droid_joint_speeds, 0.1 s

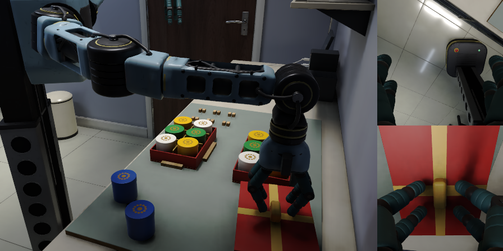R joints 79 63 -78 44 85 -88 2, 496 -595 90, 0 0 -100, 93 -36 0, 34, tips 18 -25 131, 19 25 131, -19 25 131, -19 -25 131. L joints 148 62 -126 107 118 -99 129, 413 297 307, 0 0 -100, 0 -100 0, 112, tips 19 66 131, 19 -66 131, -19 -66 131, -19 66 131. Torso joints 700. Base. Camera 256 -1043 475, 15 89 -43, 99 -16 0

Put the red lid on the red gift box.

[-0.09, -0.02, 0.01, -0.03, 0.02, 0.08, -0.01, 0.77, 0.000, 0.000, 0.000, 0.000, 0.000, 0.000, 0.000, 0.000, 0.000, 0.000, 0.000, 0.000, 0.00, 0.00, 0.00, 0.00, 0.00, 0.00, 0.00, 0.00, 0.000, 0.000, 0.000, 0.000, 0.000, 0.000, 0.000, 0.000, 0.000, 0.000, 0.000, 0.000, 0.000, 0.000, 0.000, 0.00]
